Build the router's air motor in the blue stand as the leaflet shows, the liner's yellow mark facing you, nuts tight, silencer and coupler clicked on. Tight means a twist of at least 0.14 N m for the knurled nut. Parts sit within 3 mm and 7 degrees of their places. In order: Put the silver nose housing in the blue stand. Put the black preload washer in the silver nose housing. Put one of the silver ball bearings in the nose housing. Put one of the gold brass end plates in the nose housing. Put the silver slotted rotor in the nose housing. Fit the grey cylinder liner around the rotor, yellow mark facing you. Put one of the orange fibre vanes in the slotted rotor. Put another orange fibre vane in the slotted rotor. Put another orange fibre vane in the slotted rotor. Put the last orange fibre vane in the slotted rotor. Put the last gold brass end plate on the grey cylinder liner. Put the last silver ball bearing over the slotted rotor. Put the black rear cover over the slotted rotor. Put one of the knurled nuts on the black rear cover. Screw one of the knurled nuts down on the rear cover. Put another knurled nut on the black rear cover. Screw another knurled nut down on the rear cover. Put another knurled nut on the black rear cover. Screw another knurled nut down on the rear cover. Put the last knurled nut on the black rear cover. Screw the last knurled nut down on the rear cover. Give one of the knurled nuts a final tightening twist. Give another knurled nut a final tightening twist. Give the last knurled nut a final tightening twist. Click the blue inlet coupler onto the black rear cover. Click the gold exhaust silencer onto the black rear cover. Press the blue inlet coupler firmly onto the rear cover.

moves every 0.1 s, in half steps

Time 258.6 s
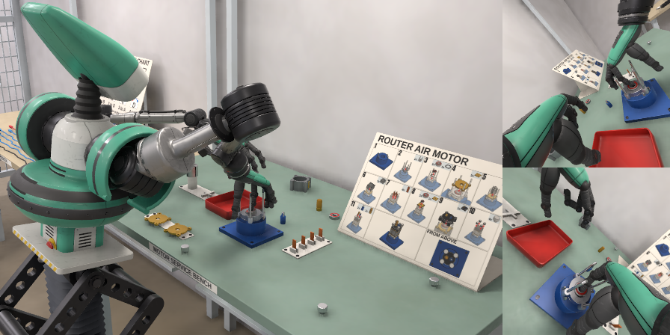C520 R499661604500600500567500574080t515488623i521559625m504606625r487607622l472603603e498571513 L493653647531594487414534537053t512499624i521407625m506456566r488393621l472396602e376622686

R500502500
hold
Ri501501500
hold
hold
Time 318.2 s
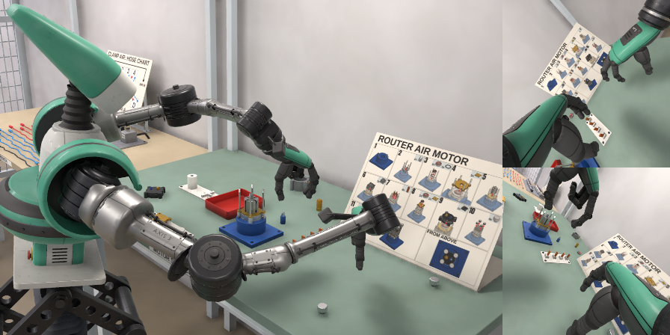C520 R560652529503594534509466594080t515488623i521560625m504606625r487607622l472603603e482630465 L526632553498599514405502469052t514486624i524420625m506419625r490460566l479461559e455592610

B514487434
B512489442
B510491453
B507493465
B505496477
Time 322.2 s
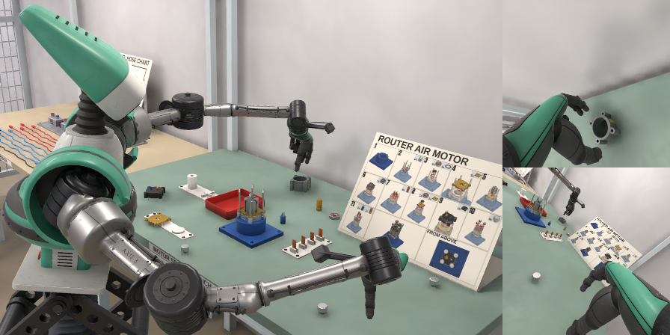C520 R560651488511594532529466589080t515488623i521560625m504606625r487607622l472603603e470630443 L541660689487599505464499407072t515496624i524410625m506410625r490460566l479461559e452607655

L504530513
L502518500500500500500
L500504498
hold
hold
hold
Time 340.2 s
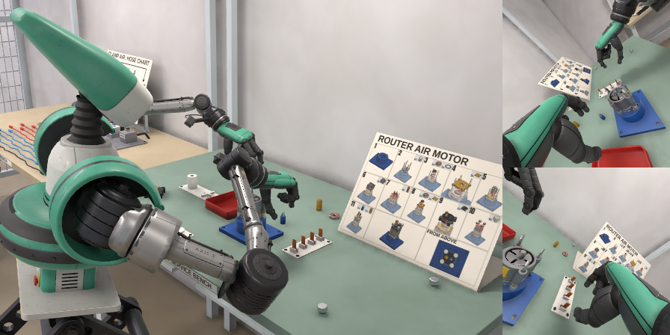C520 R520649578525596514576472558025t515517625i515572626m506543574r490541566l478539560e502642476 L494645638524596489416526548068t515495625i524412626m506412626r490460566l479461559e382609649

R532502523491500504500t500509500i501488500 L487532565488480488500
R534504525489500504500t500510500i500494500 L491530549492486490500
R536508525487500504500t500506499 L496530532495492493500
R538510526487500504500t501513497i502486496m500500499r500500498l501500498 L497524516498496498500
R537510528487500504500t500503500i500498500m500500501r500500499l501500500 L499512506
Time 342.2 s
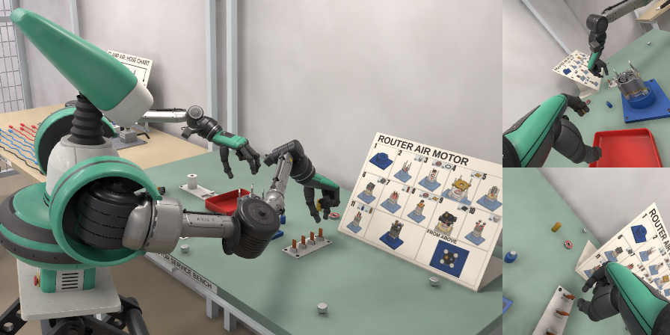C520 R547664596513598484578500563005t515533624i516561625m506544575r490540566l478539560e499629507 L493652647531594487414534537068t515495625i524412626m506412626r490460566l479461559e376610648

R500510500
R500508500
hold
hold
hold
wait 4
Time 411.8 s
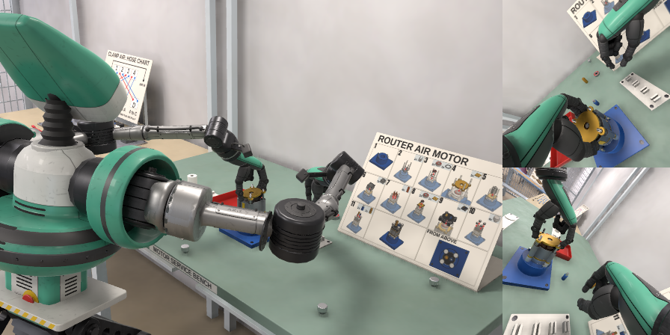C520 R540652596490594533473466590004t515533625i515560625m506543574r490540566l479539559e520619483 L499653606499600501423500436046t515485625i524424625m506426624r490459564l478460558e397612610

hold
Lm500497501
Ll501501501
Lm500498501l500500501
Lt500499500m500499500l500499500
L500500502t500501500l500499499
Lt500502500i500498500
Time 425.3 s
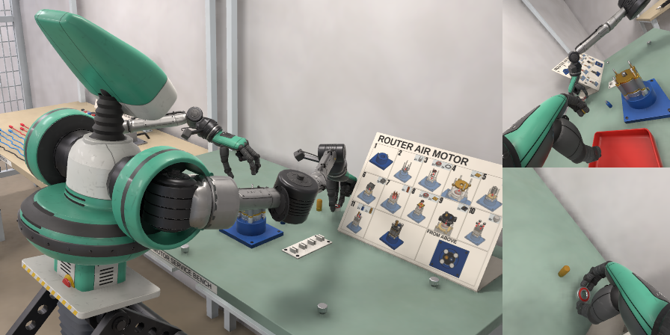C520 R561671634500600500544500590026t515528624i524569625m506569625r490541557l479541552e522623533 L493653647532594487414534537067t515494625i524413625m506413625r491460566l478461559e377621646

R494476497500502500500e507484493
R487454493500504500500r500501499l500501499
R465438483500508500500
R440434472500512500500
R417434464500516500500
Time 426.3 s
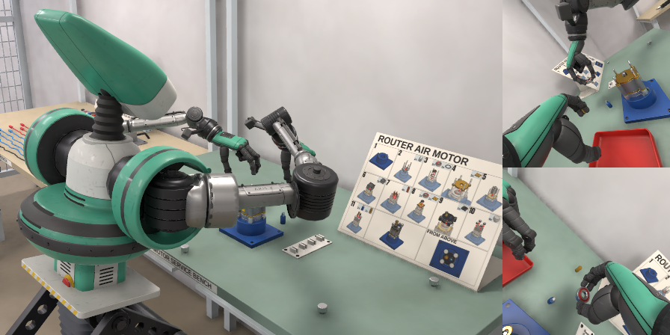C520 R526645619500600501565499576026t515528624i523569625m506569625r490542556l478542551e530613517 L493652647532594487414534537067t515494625i524413625m506413625r491460566l478461559e377621645

R395466455498518502500e498482512
R402474459498516502500e495486517
R417486466498512502500e492490521
R432496473498508502500
R457514481
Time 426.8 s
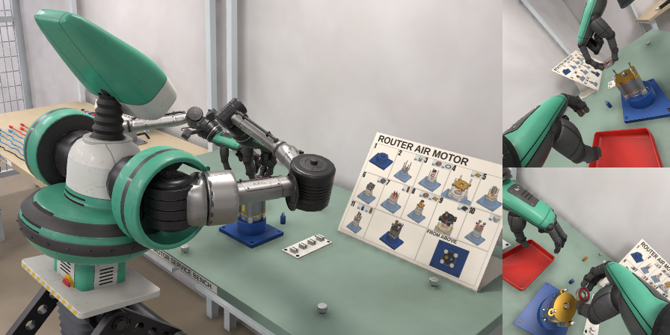C520 R502639609500600501574499567026t515528624i523569625m506569625r490542556l478542551e529610521 L493653647532594487414534538067t515494625i524413625m506413625r491460566l478461559e377621646

R481524492
R496518497
hold
R498498500
hold
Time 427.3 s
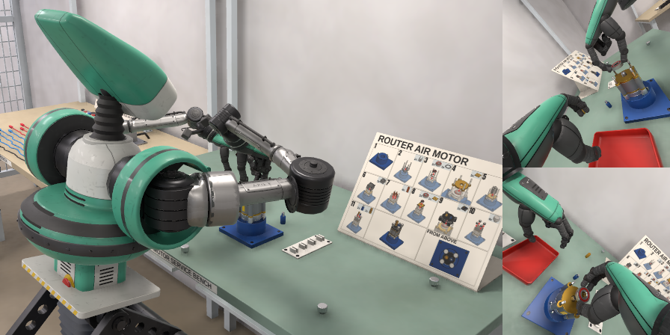C520 R499643608500600500575500567026t515528624i523569625m506569625r490542556l478542551e529611521 L493653647532594487414534538067t515494625i524413625m506413625r491460566l478461559e377621646

hold
hold
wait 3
R498504500
R494508501502500500500
R494518501
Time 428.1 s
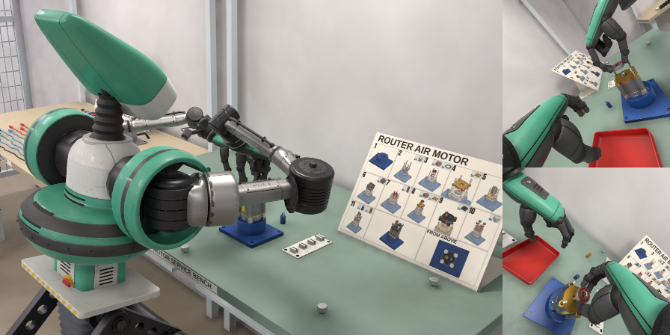C520 R499643608499600500575500567026t515528624i523569625m506569625r490542556l478542551e529612521 L493653647532594487414534538067t515494625i524413625m506413625r491460566l478461559e377621646

R498524500
R500516498
hold
hold
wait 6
R500500500500500502500
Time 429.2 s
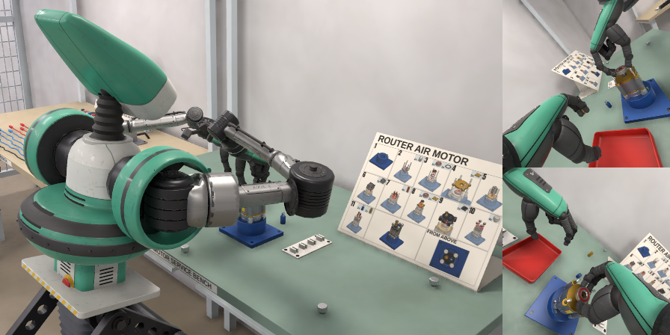C520 R498647608499600501575500567026t515528624i523569625m506569625r490542556l478542551e529614521 L493653647532594487414534538067t515494625i524413625m506413625r491460566l478461559e377621646

R500502500
R500504500
R500506500
R500506500
R498504500
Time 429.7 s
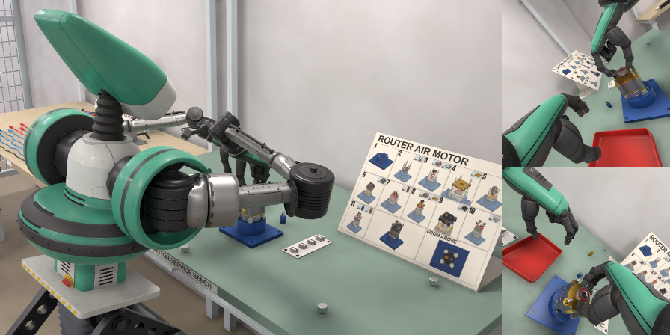C520 R499648608498600500575501567026t515528624i523569625m506569625r490542556l478542551e529614521 L493653647532594487414534538067t515494625i524413625m506413625r491460566l478461559e377621646

hold
Rt501509498m500495498r500501500
hold
hold
R500506498
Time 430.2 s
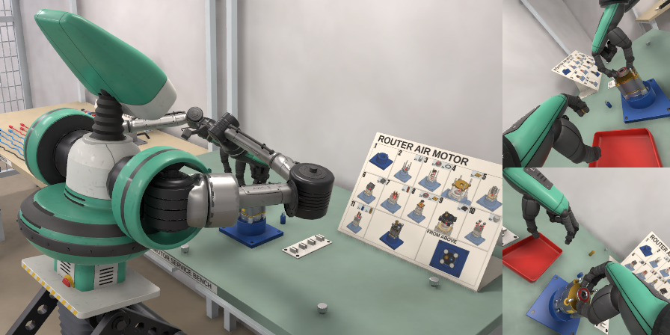C520 R498648608498600500575501567026t516528624i523569625m506569625r490543556l478542551e529615521 L493653647532594487414534538067t515494625i524413625m506413625r491460566l478461559e377621646

R500512498
hold
R500502500
hold
hold
Rt500507499i500497500m500496499
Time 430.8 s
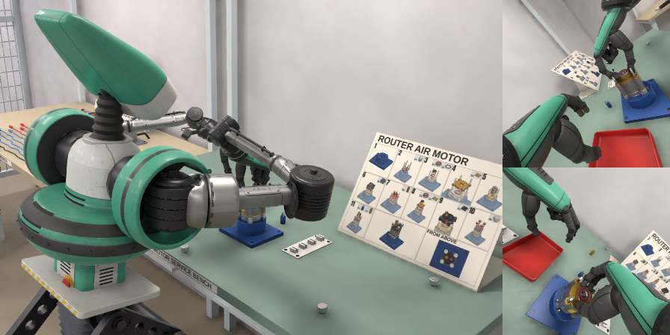C520 R498650608498600500575501567026t516528624i523569625m506569625r490543556l478542551e529616521 L493653647532594487414534538067t515494625i524413625m506413625r491460566l478461559e377621646

Rt500502500i500499500m500499500
Rt500499500i500501500m500501500
Rt500499500m500501500
Rt500498500i500502500m500502500
Rt500498500i500503500m500503500
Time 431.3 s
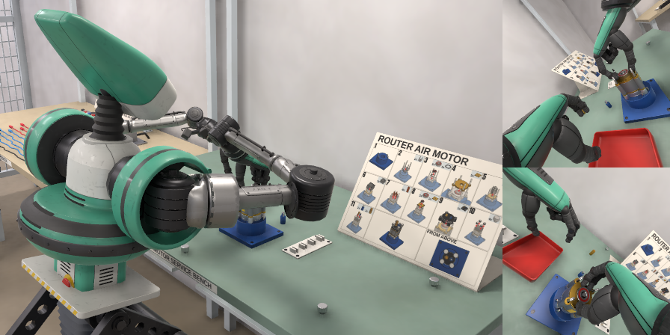C520 R498650608498600500575501567030t516526624i524570625m506571625r490543556l478542551e529615521 L493653647532594487414534538067t515494625i524413625m506413625r491460566l478461559e377621646

Rt500496500i500504500m500504500
Rt500495500i500502500r500499502l500499501
Ri500501500r500500504l501498505
Rt500497500r500499504l500498503
Ri500501500r500498506l501498505
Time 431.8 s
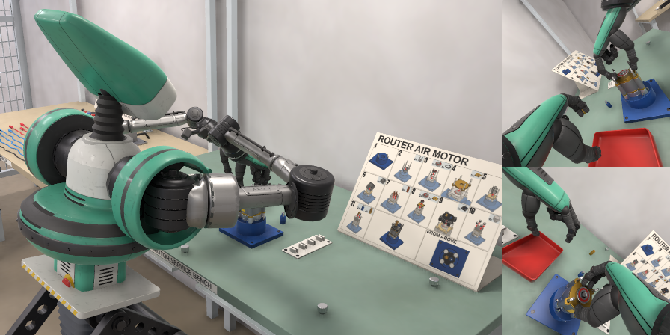C520 R498650608499600500575501567038t515520624i524573625m506574625r490542560l478540554e529615521 L493653647532594487414534538067t515494625i524413625m506413625r491460566l478461559e377621646

Rr500498505l500500503
Rr500500503l500500503
Rr500500502l500500502
Rr500500502l501499502
R500498500l501500501
R500488500l500500501
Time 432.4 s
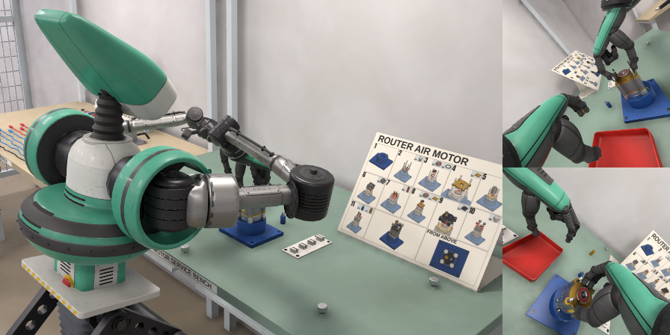C520 R499650608498600500575501567039t515520624i524574625m506574625r490541566l479539559e529615521 L493653647532594487414534538067t515494625i524413625m506413625r491460566l478461559e377621646

R500478500l500500501
R498466500
R498460500498500500500
R500462500e499476506
R502468500
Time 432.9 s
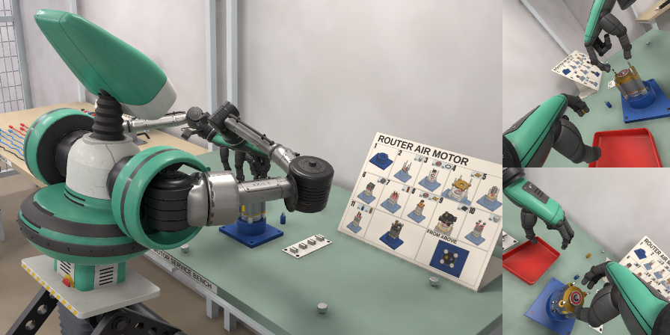C520 R498641608499600500575501567039t515520624i524574625m506574625r490541566l479539560e529611522 L493653647532594487414534538067t515494625i524413625m506413625r491460566l478461559e377621646

R500482500
hold
R500498500
hold
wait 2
R520492494502490498500 L480490506500506502500t500502500i500497500m500497500
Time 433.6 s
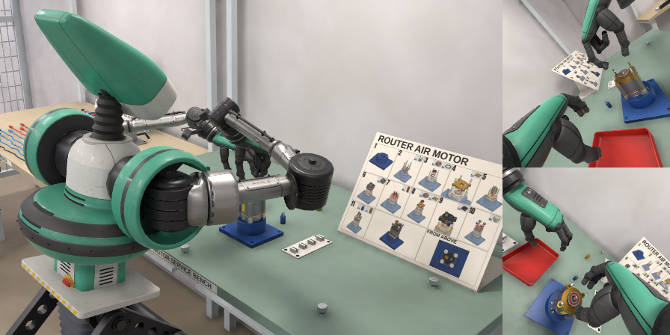C520 R499639608499600500574501568039t515520624i524574625m506574625r490541566l479539560e529610522 L492653647531594486414534538067t515494625i524413625m506413625r491460566l478461559e377621646

R541484486505476495500 L456484516501514504500
R563492478512456492500 L432488526505526507500m500498500e478486500
R578508474516440491500 L412498532506538509500e480488498
R583518473518432491500 L397506539508550512500e492492500
R579522472520430492500 L390512544510560514500e504492501
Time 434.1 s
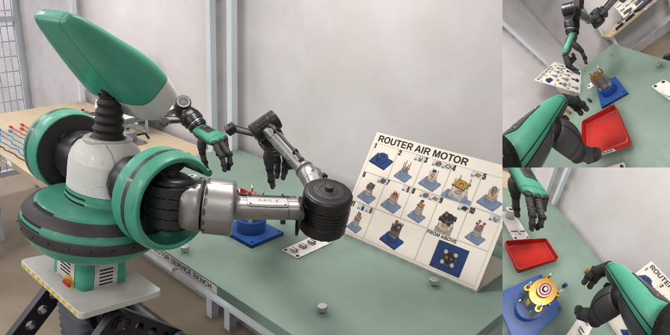C520 R518640602504599513532486594039t515520624i524574625m506574625r490541566l479539560e534614497 L470652656519597484430525567071t515496625i524410625m506410625r491460566l478461559e372619645

R574526476521432496500 L392516542512562512500
R571526479521438498500 L399516538512560512500
R569530479518444499500 L399522538514560511500
R567534480518450503500 L392526540517564509500
R554534486516460503500 L390528540517562507500
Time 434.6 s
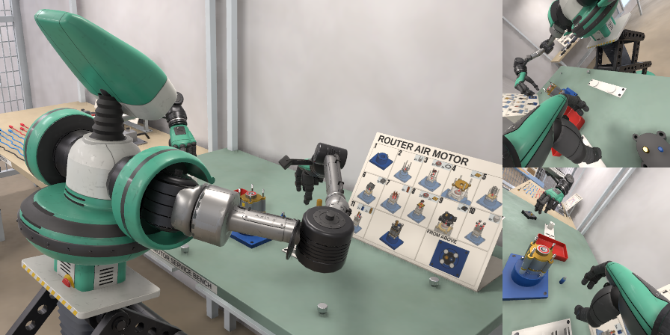C520 R537648597493595530482469593039t515520624i524574625m506574625r490541566l479539560e532621479 L440658667504600491477509597071t515496625i524410625m506410625r491460566l478461559e373618645

R534532490510474502500 L397530537515554507500
R517522495504486501500 L410532532513542505500e473492495
R507510497502494500500 L426534524510530502500e471492494
L450534517506518501500
L478536508502508502500
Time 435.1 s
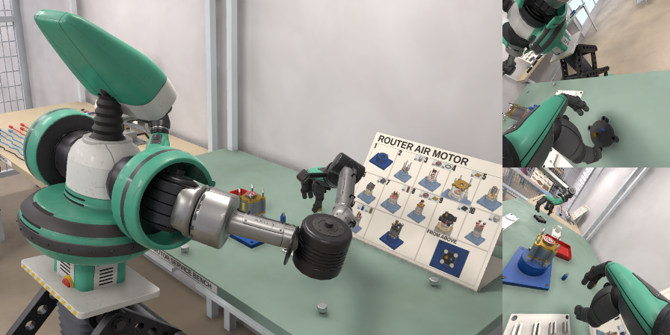C520 R540652596490594533473466590039t515520624i524574625m506574625r490541566l479539560e532625479 L421667674501600500506500600071t515496625i524410625m506410625r491460566l478461559e366617644

L495526503502504502500
hold
hold
R498498500
hold
hold
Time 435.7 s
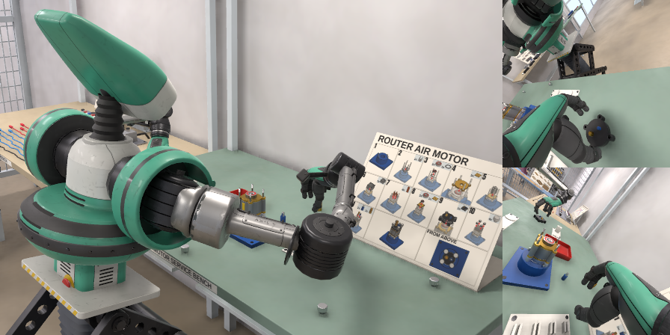C520 R540652596490594533473466590039t515520624i524574625m506574625r490541566l479539560e532625479 L421669675500600500507500600071t515496625i524410625m506410625r491460566l478461559e366618644

hold
L502514500
L502528500
L502534500
L502530500
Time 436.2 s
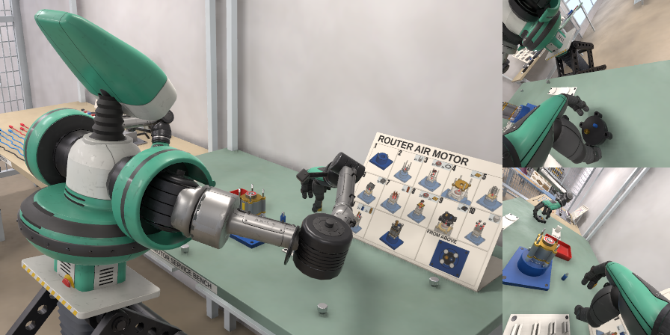C520 R540652596490594533473466590039t515520624i524574625m506574625r490541566l479539560e532625479 L421675675500600500507500600071t515496625i524410625m506410625r491460566l478461559e367619644

L500524500
L498518500
L498510500
hold
L500500500
hold
Lt500498500i500504500m500503500
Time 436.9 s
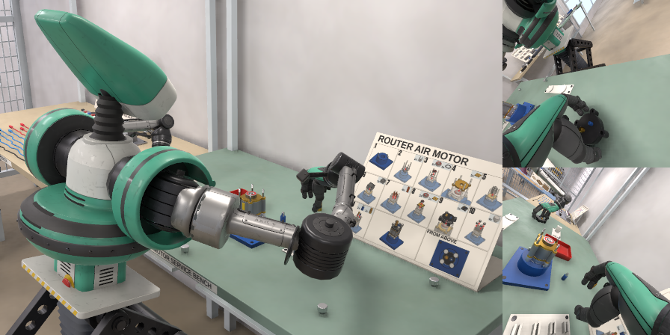C520 R540652596490594533473466590039t515520624i524574625m506574625r490541566l479539560e532625479 L421679675500600500507500600071t515496625i524410625m506410625r491460566l478461559e367621644

Lt500493500i500510500m500508500
Lt500489500i500512500m500512500
Lt500490500i500506500m500505500
Lt500497500i500504500m500505500
Li499502500m500501500
Lt501491499i499507500m500506499r500500498l501500498
Lt501482497i499509499m500508498r500500497
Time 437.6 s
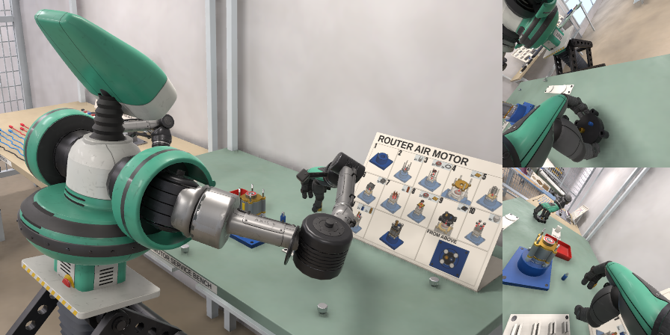C520 R540652596490594533473466590039t515520624i524574625m506574625r490541566l479539560e532625479 L421679675500600500507500600053t515488625i524421625m506421625r491460566l479461559e367621644

L500496500t501481497i499510499m500508498l501500497
L500486500t501479497i499512499m500510498r500500497
L500472500i499513498r500500497l500500498
L500464500t501481497i499512498l500500498
L500464498t501482497i499511498m500509498r500500497l500500498
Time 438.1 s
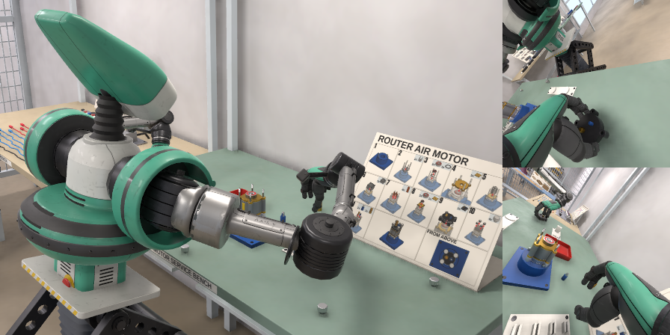C520 R540652596490594533473466590039t515520624i524574625m506574625r490541566l479539560e532625479 L421674675500600500507500600050t515487624i524422625m506422625r491460561l479461555e367619644

L500476498t501484498i499509499m500507499l500499498
L500492500t501485498i499508499r499500497l500499498
Lt501486498m500506499l500499498
Lr500499498l500499498
L500496498500498500500t501487499i499507499
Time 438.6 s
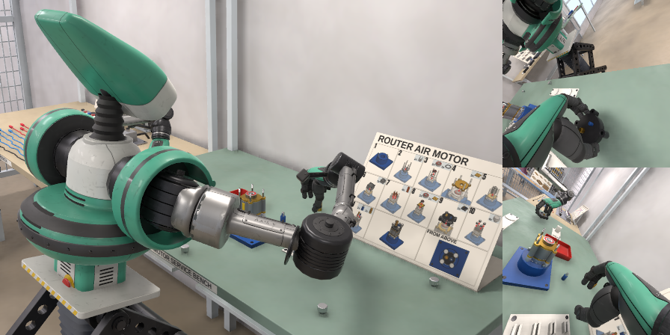C520 R540652596490594533473466590039t515520624i524574625m506574625r490541566l479539560e532625479 L421671675500600500507500600051t515488624i524422625m506422625r490460558l479459552e367619644

L505480493500494500500l500499499
L517464485500488500500r499499499
L537456466500476500500t501485498
L557456450500462500500
L571458438500448500500i499508499r500498499e482486497
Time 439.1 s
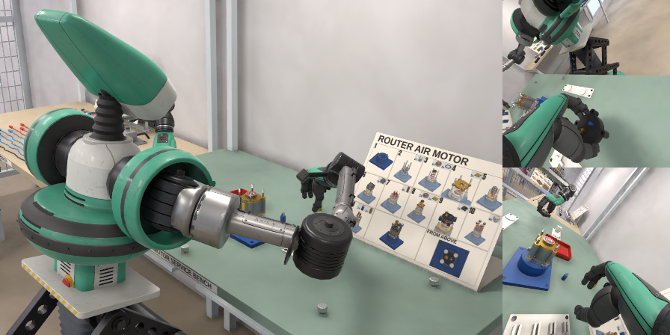C520 R540652596490594533473466590039t515520624i524574625m506574625r490541566l479539560e532625479 L429663668500600501489499599051t515488624i524422625m506422625r490459557l478458551e365617644

L578458432500436498500e473484493
L576460431498432498500e469490490
L572464434498430498500e473490491
L571468438498430498500e475488491
L569470440500430498500
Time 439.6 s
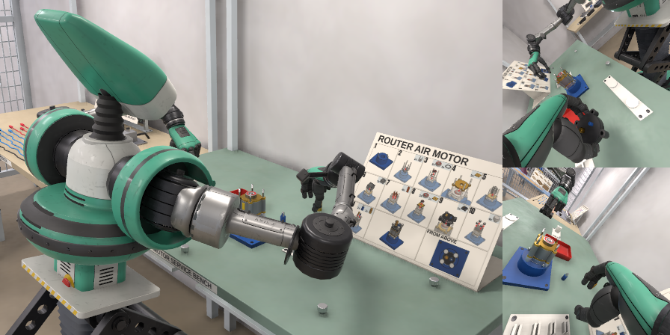C520 R540651596490594533473466590039t515520624i524574625m506574625r490541566l479539560e532624479 L449653650499600500433499574051t515488624i524422625m506422625r490457556l478458551e359614642

L566472442500430498500
L568472442501428496500
L568474442500428498500
L568474442500430498500
L569472440501430496500
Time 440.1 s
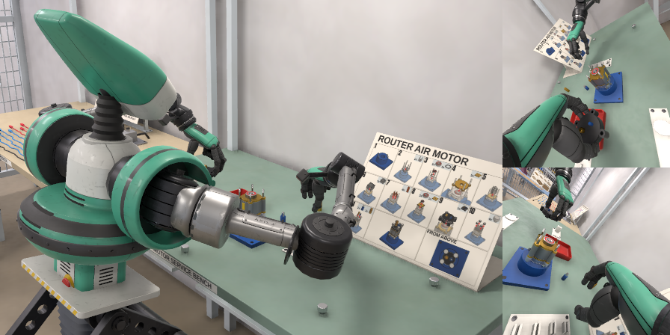C520 R540652596490594533473466590039t515520624i524574625m506574625r490541566l479539560e532624479 L467646634498600500401498517051t515488624i524422625m506422625r490457556l478458551e362612643

L573472437501430496500t501486499e579488521
L578474434500430498500
L581474430500432498500
L579476430502438498500
L576480433502446498500
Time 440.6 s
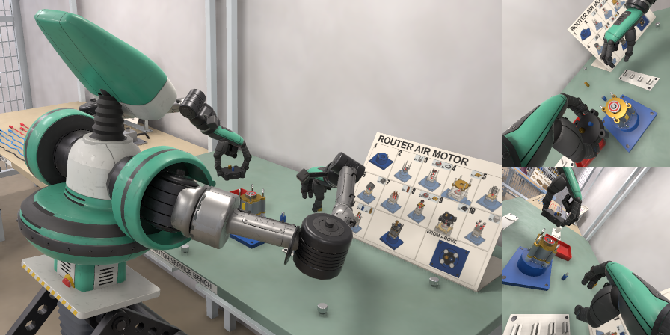C520 R540652596490594533473466590039t515520624i524574625m506574625r490541566l479539560e532625479 L488640616500600499410499456051t515488624i524422625m506422625r490457556l478458551e392609647

L564488443502460498500e619478476
L551496455500472498500e588482474
L530510473500484500500
L512522488500492500500
L503516496
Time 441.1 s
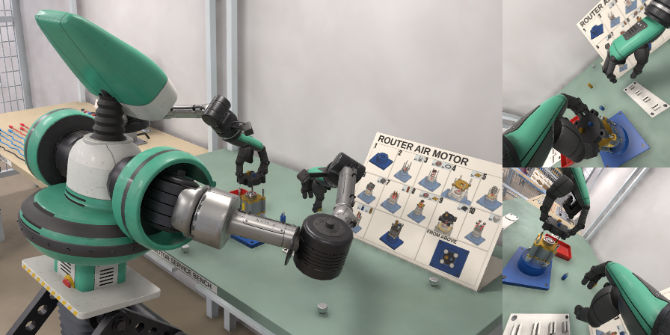C520 R540652596490594533473466590039t515520624i524574625m506574625r490541566l479539560e532625479 L499641606500600500424500435051t515488624i524422625m506422625r490457556l478458551e413607642

hold
hold
hold
hold
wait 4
L500504502
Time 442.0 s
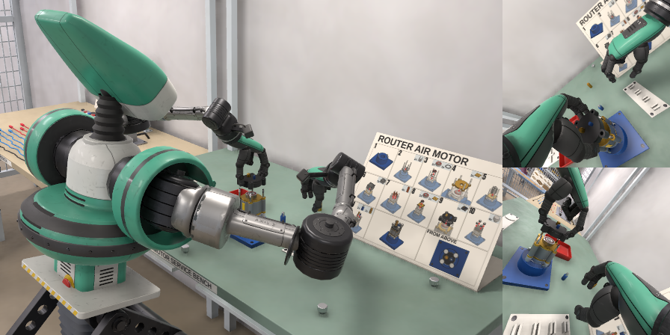C520 R540652596490594533473466590039t515520624i524574625m506574625r490541566l479539560e532625479 L499642606500600500424500435051t515488624i524422625m506422625r490457556l478458551e413607642

L500508502500502500500
L500510502
L500510502500502500500
L500506502
hold
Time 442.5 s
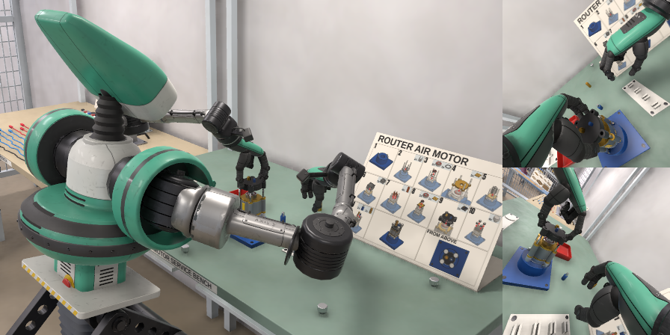C520 R540652596490594533473466590039t515520624i524574625m506574625r490541566l479539560e532625479 L500644606500600500423500436051t515488624i524422625m506422625r490457556l478458551e412608642

hold
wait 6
L498500500502500502500
L498502500
L500504498
L500506498
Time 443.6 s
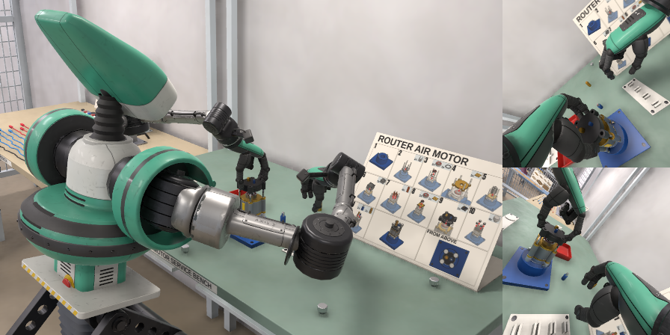C520 R540652596490594533473466590039t515520624i524574625m506574625r490541566l479539560e532625479 L499645606499600500423499436051t515488624i524422625m506422625r490457556l478458551e413608642

L498504500
L498504500
hold
hold
hold
L500506500
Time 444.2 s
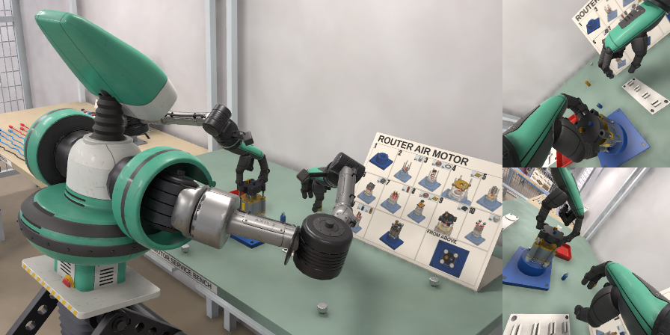C520 R540652596490594533473466590039t515520624i524574625m506574625r490541566l479539560e532625479 L499646606499600500423499436051t515488624i524422625m506422625r490457556l478458551e412609642

L500514500
L500516500
L500512500
L498508500
hold
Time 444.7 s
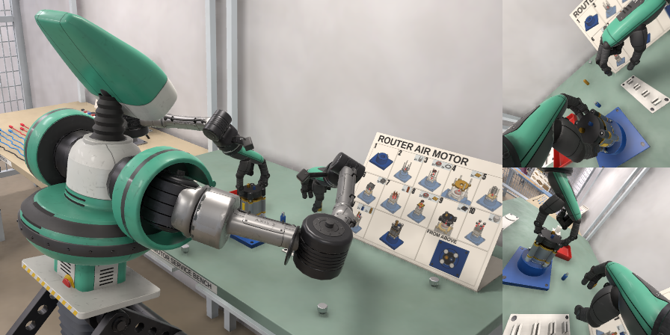C520 R540652596490594533473466590039t515520624i524574625m506574625r490541566l479539560e532625479 L499650606499600500423500436051t515488624i524422625m506422625r490457556l478458551e412611642

hold
L500498500
hold
L500504500
L500510500
L498508500
